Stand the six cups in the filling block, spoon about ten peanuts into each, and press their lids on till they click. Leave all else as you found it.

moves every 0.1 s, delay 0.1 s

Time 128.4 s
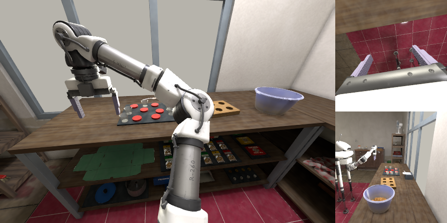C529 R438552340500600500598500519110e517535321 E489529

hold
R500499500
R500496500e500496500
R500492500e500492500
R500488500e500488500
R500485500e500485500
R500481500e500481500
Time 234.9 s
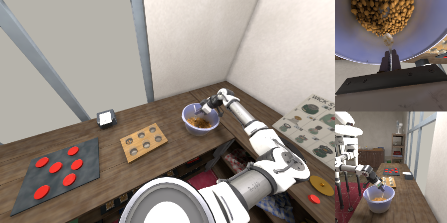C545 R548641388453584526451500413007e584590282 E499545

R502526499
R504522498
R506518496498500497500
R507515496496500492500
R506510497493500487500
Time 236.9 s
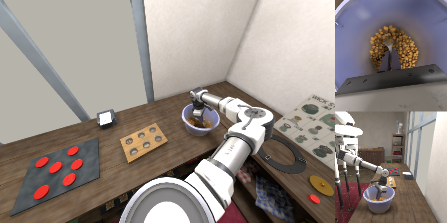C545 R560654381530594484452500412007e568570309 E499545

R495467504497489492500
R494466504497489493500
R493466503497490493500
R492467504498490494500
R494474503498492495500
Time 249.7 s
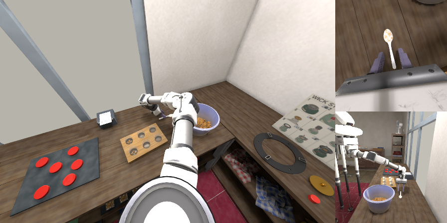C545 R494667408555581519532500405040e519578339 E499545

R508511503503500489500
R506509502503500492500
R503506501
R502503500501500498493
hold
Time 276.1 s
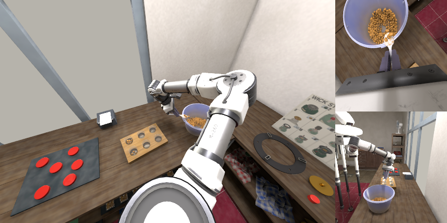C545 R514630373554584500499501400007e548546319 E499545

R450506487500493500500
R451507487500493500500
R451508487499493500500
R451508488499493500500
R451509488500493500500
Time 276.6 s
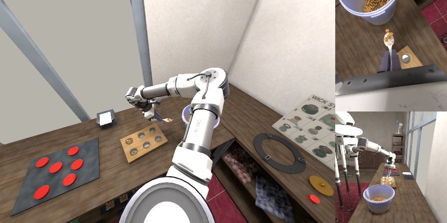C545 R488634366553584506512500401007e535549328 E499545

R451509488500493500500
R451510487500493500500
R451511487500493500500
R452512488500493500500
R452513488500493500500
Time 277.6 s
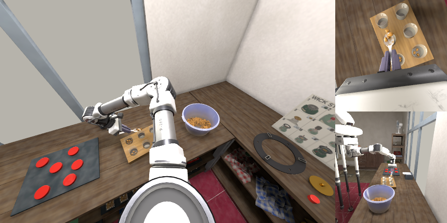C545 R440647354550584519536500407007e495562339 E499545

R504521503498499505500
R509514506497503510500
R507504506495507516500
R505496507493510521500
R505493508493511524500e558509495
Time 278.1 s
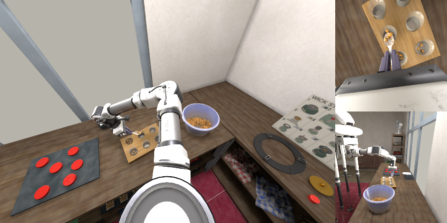C545 R441653356535593512531501405007e502566340 E499545

R507493508493512526500
R509493508494513527500
R510492507496513527500
R510493505497512527500
R511494505499512527500
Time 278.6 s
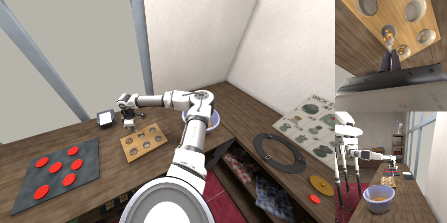C545 R445649360489599499509500400007e533572334 E499545

R511495504500512527500
R511495503501512527500
R511497502502512527500
R512498501503512527500
R512499500504512527500
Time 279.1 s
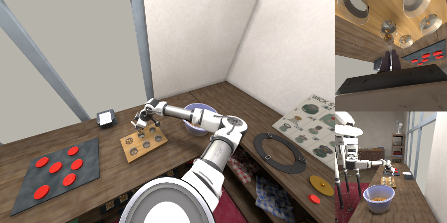C545 R451646361444582508487501401007e561589316 E499545

R512500498505512527500
R511502497507512526500
R510503496508512525500
R509503496508512524500
R508503496508510521500
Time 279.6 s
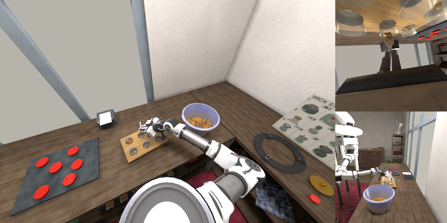C545 R457647360417546531465500406007e574616286 E499545

R506503496507508517500
R504502497506505512500
R502502498504503508500
R501501499502502504500
hold
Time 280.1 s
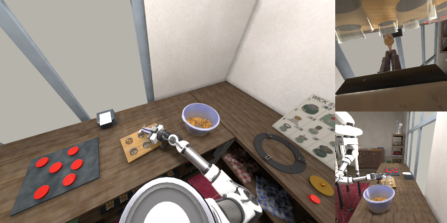C545 R459648359413521545454500411007e569635264 E499545

hold
hold
R500494501498498497500e505491509
R499487502496497493500
R500479503495496489500
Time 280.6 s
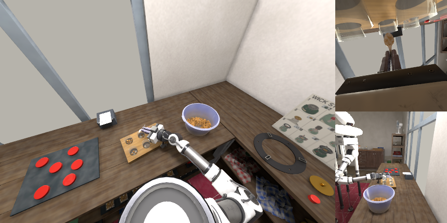C545 R459646359413524543455500411007e570635264 E499545

R504473505494496487500
R517471509494500488500
R531472513495506489500
R542474516495510490500
R548475517495511491500
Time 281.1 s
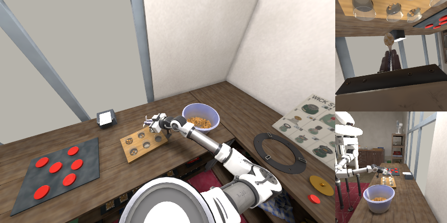C545 R468633363421546541454500411007e579613277 E499545

R551477518495512492500
R552479518494512492500
R553482518493512491500
R554485518493512491500
R555488518493512492500
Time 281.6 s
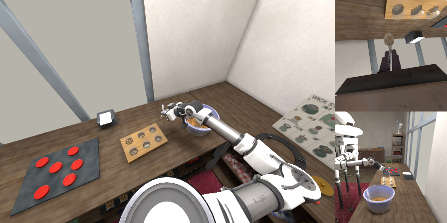C545 R495622373440562550436500423007e586594273 E499545

R556491518493511493500
R556494518492511493500
R556497518492512493500
R556501518492512493500
R556504518492512493500
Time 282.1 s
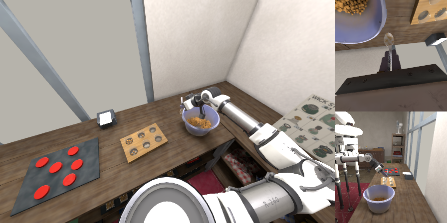C545 R524618382459576551421499439007e588580271 E499545

R555508517491512494500
R552513516491511494500
R541526513494509496500
R526537510498506498500
R512544506501503500500
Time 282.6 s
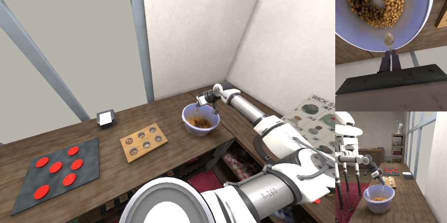C545 R550626391476585546411499454007e587575275 E499545

R503543503503501501500
R500539501
R500534500
R500529499
R501526497
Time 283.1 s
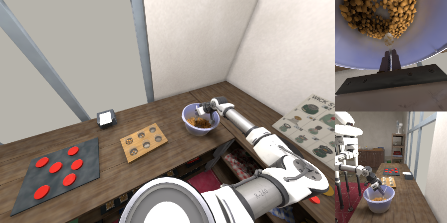C545 R552647392475584549410500456007e586586275 E499545

R502522495499500499500
R503519493497500498500
R504514493492501496500
R503509493487500493500
R502505495484500492500
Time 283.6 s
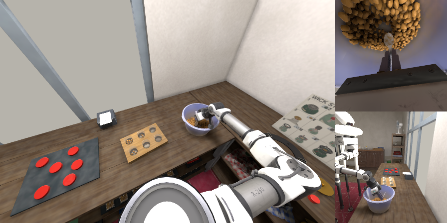C545 R553657389481590540410500456007e585587279 E499545

R502504495482500492500
R502505495482500491500
R502505495482500491500
R503506493482500491500
R504507490482500491500
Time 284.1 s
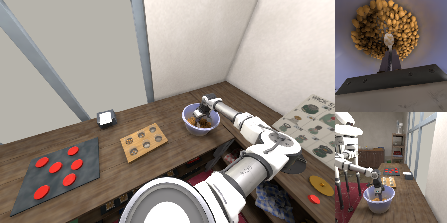C545 R554659386494599512410500456007e580580292 E499545

R505507488482500491500
R506506488483500492500
R506501488484500492500
R505494489485500492500
R503486493487499494500
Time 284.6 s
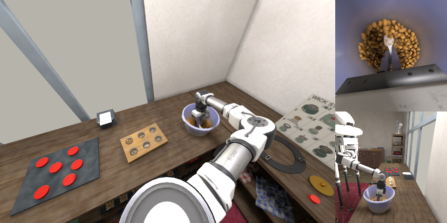C545 R557662380509598482410500456007e571577305 E499545

R502481497490497495500
R501479500492492495500
R501480502494487496500
R501481503495484497500
R501481504496482497500
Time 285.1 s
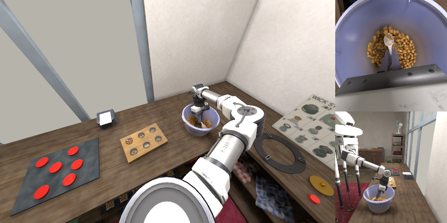C545 R558652380521593469417500444007e565572313 E499545

R500480505496481497500
R500480505496481497500
R498481504497481496500
R497481503498481496500
R497480503498481496500
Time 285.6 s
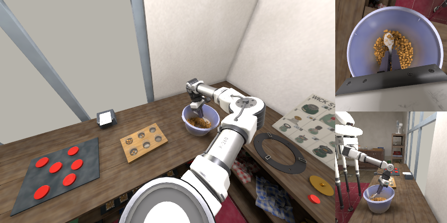C545 R558642382537589474441501419007e562565314 E499545

R497479503498481497500e500485496
R496480504498482497500e500487496
R497481504498483497500
R497485503499486497500
R498489502499490498500
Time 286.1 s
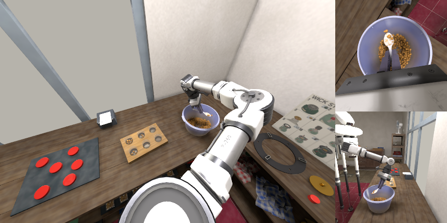C545 R556631384549586485471500404007e562557313 E499545

R499494501499495499500
R500498500500498500500
R500500500
R500500500
hold
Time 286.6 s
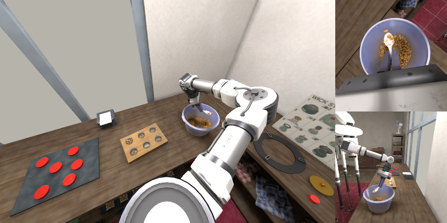C545 R556629384551585488478500403007e562554312 E499545

hold
hold
hold
R494500498
R487500495
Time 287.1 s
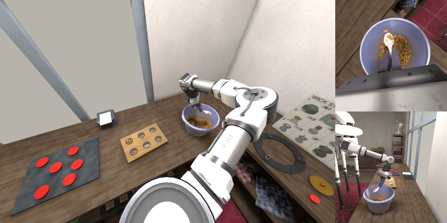C545 R555629384551585488477500403007e562554312 E499545

R478499493500499499500
R471499490
R463499487
R457500485
R454501484500499500500
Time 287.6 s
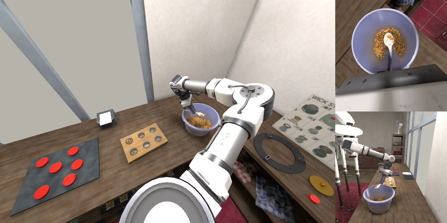C545 R541629379552585489478500402007e559553313 E499545

R453502484
R452502484
R452503484
R453505484500499500500
R453506484
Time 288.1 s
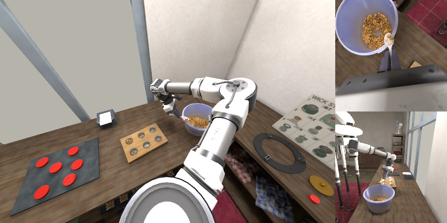C545 R516630370552585490479501402007e552552320 E499545

R453506483
R453507484499500500500
R453509484499499500500
R453509484
R453510483e466504516
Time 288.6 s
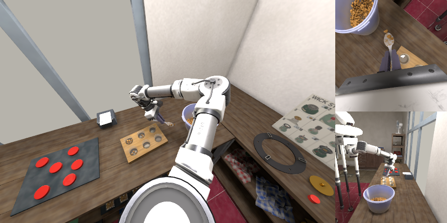C545 R491634361553584490481500402007e539555329 E499545

R454511483500499500500e461499514
R454511484e461502513
R454512484
R454513484500500500500
R455514484
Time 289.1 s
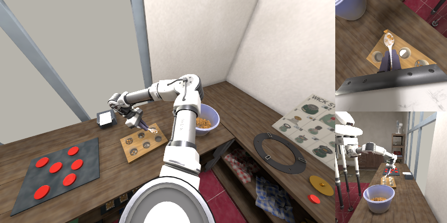C545 R467640352553584490482500402007e519558336 E499545

R458514485500499500500e460511507
R463514486e462502503
R476517489500499502500e475501501
R490521492500500504500e493505501
R503521495501500506500e511507501
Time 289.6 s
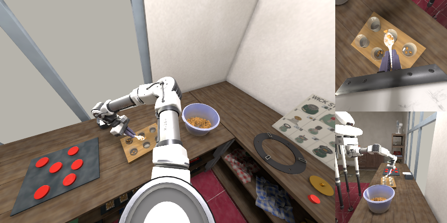C545 R449648346553584491483500401007e500562339 E499545

R509517497502500509500
R509507499503500515500
R507497500504500521500
R507492500504500526500
R509492499504500528500
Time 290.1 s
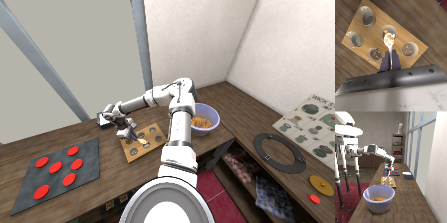C545 R452653344529596495483501401007e515562338 E499545

R511492499505500529500
R512492499505500529500
R513493498505500529500
R513494498505500529500
R512495498505500529500
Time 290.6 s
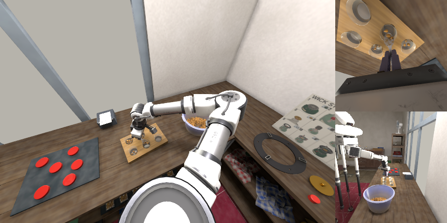C545 R458649343477597504483500401007e552565323 E499545

R513496498504500529500
R513498498504500529500
R513499497504500529500
R513500497505500528500
R514500497505500528500
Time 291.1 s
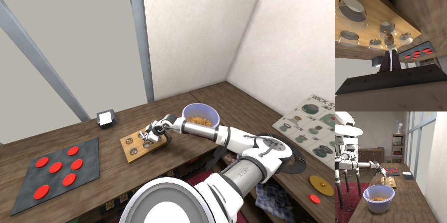C545 R465647342432572511483499401007e580587292 E499545

R513502498505499528500e499576431
R512503498505499527500e485577437
R509503498504499524500e477565449
R507503498504500519500e476549463
R505503498503500513500
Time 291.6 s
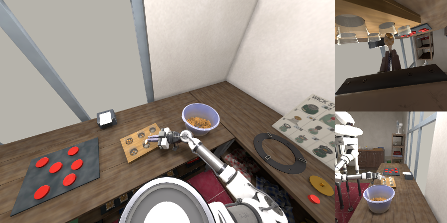C545 R471648341407532516483499401007e578624259 E499545

R503502499502500508500
R502501500500499505500
hold
hold
hold
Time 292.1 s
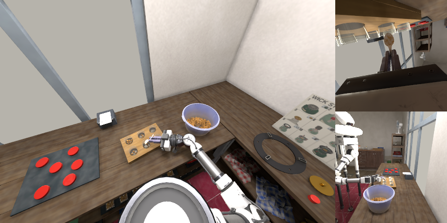C545 R472648341404521516483499401007e572634252 E499545

hold
R499493500500500497500
R498486500499500493500
R498478501498499488500
R502473503498498485500
